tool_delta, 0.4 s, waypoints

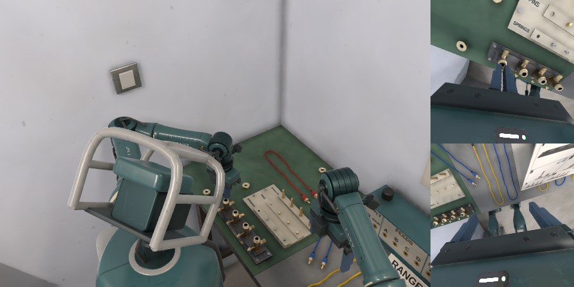R 200 829 594, 0 100 0, 39 0 -92, 110. L -48 1000 944, 0 100 0, 65 0 -76, 6. Base. Camera 1096, -5 64 77, 100 8 0

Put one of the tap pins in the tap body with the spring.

R500500500 L500500504500500500501 B500500500
